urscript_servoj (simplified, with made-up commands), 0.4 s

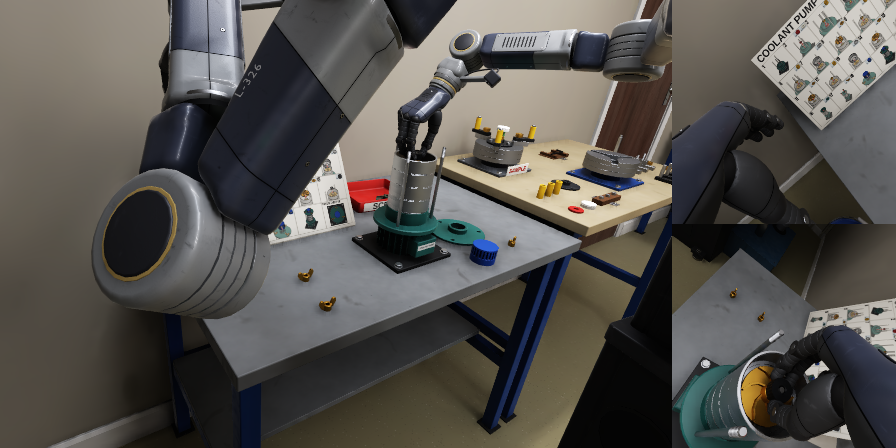R joints 37 73 -90 65 110 -72 -77, 524 -129 239, 1 -1 -100, -13 99 -1, 17, tips 14 31 123, 24 63 125, 7 63 125, -10 40 62, -21 39 56. L joints 92 41 -67 127 47 -95 8, 383 329 336, 0 0 -100, -100 0 0, 96, tips 15 12 123, 21 -106 124, 4 -106 125, -13 -107 122, -28 -104 102. Torso joints 708. Base. Camera -221 424 491, 81 -40 -43, -41 -91 8
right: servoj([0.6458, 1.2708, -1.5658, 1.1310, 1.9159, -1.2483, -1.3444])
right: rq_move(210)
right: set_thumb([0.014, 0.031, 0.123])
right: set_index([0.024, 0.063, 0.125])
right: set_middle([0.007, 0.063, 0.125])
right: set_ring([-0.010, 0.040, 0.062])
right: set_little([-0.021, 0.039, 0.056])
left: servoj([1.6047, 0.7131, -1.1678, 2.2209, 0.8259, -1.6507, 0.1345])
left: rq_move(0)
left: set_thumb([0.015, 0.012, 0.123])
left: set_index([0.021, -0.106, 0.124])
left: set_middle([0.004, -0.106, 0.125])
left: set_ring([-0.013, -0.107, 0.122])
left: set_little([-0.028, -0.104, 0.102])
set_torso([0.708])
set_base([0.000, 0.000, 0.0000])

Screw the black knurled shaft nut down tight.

right: servoj([0.8450, 1.3162, -1.7391, 1.5167, 1.5480, -0.7789, -0.3910])
right: rq_move(250)
right: set_thumb([0.019, 0.059, 0.112])
right: set_index([0.022, 0.046, 0.119])
right: set_middle([0.005, 0.046, 0.117])
right: set_ring([-0.010, 0.040, 0.058])
right: set_little([-0.021, 0.040, 0.053])
left: servoj([1.6021, 0.7151, -1.1661, 2.2209, 0.8261, -1.6517, 0.1364])
set_base([0.000, 0.000, -0.0006])
